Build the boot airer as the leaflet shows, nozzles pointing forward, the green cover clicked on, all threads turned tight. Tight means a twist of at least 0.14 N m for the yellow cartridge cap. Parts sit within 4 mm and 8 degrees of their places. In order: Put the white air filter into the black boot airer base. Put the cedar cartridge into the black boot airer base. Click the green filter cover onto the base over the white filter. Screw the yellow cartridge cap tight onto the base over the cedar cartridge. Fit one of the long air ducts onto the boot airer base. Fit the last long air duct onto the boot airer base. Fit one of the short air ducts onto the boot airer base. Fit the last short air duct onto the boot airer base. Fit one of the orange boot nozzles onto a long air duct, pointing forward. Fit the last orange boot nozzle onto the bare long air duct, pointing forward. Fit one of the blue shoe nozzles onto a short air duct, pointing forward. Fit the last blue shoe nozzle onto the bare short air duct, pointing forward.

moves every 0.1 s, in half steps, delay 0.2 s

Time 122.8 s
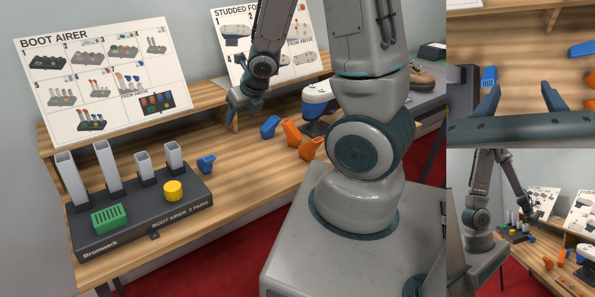C533 R513604449476588540586500552066e550477387

R529498512495500497500
R529498512493500497500e544498512
R529496510493500497500e546500514
R533494509493500496500e545498508
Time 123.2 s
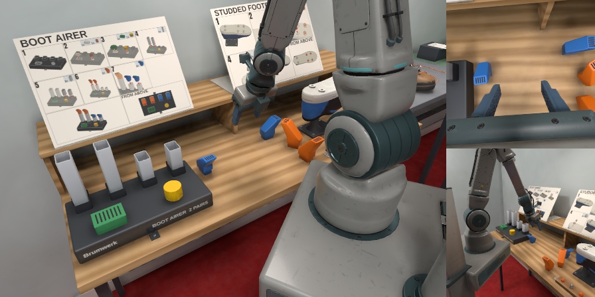C533 R517604450478590538586499552066e555476389

R533496509493500496500
R530500507493498497500
R528500506493498497500
R530500505493500497500
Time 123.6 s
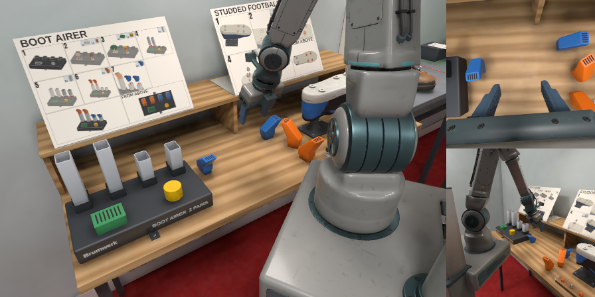C533 R522604451481592534586499551066e568477395

R530500505493500497500
R543502510490500494500e507500494
R575506515484500491500e527504502
R603510521477500489500e543508510
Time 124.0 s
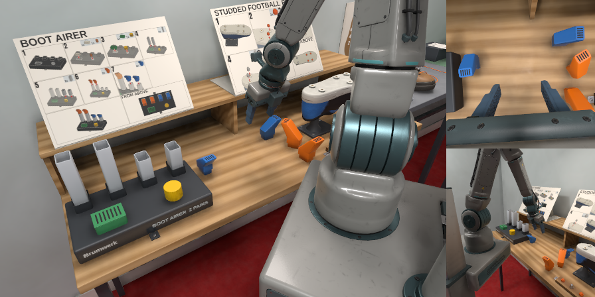C533 R527605452482594530585500552066e574479397

R618512524475498487500e549512515
R617518524474498485500e539516520
R612524521476498485500e533520525
R599536520478500487500e524524533
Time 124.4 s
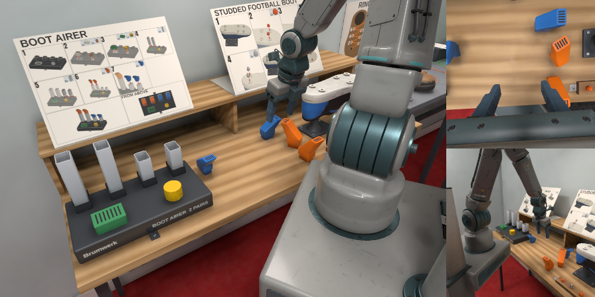C533 R548607456490598515585501552066e589483403

R582550518483500488500e514526542
R554558512489500490500e502526545
R524556505
R501544498
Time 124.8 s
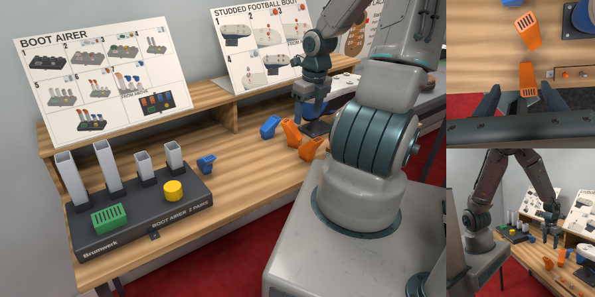C533 R567615460498600501585501553066e596490412

R490524494500500498500
hold
hold
hold
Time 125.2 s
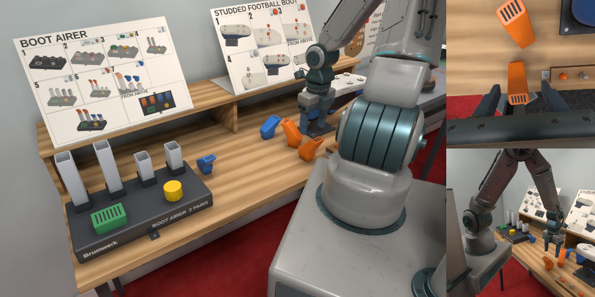C533 R568622460500600500585500553066e594493417

hold
hold
R507502503
R506504501
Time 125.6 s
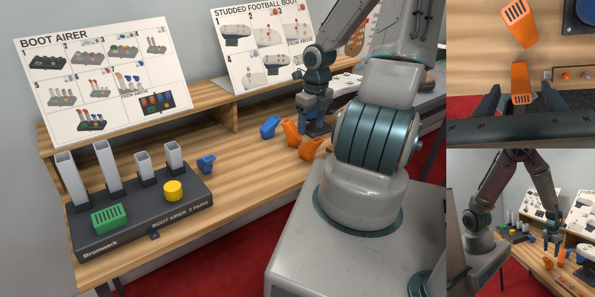C533 R568622460500600500585500553066e595493417

R504504499
hold
hold
hold
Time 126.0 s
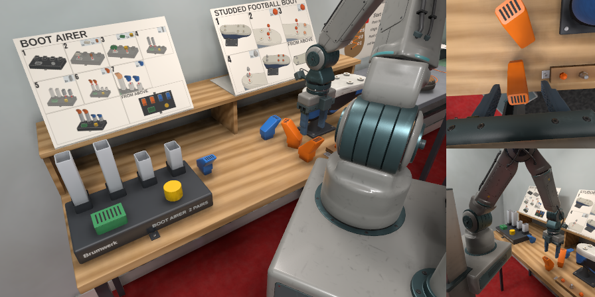C533 R570623461499600499585501552066e595493417

R496516501502496500500
R490530502502492500500
R490538500
R496538501500496500500
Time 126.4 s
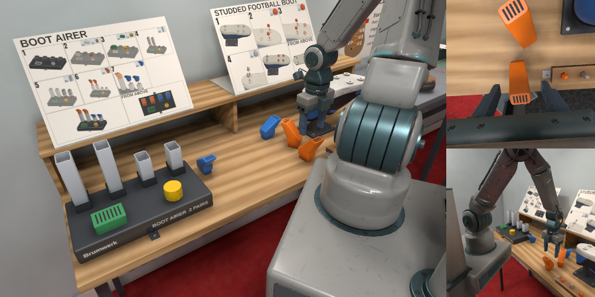C533 R568624460500600500584500554066e593494419

R500540498
R500540502
R500540502
R500540502
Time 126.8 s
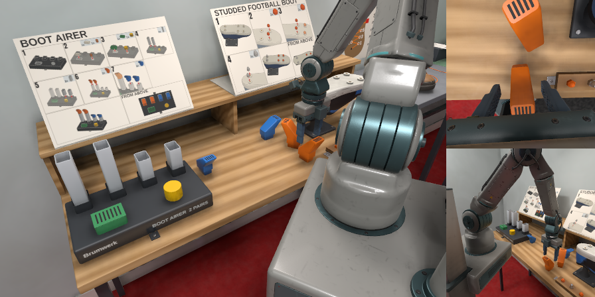C533 R567632460500600500583500556066e592498424

R502540500
R502540500
R500538500
R500536500
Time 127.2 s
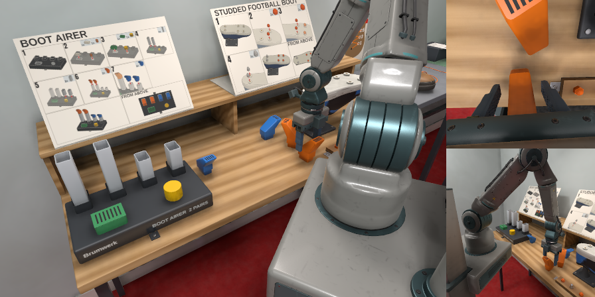C533 R567638460500600500583500556066e590501429

R500524500
hold
hold
hold
